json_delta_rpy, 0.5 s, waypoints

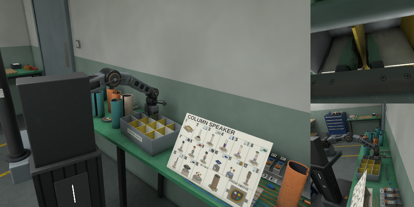R 175 -601 87, 0 0 -100, -99 -12 0, 20. Base. Camera -964 79 707, 79 -49 -36, -52 -85 2

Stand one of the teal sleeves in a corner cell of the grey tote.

{"arm": {"position": {"x": 21.2, "y": 16.1, "z": 86.9}, "rotation": {"roll": -0.1, "pitch": 0.0, "yaw": 0.0}, "grip": 0.37}, "base": {"forward": -0.5, "left": 0.0, "turn_left": 0.0}}
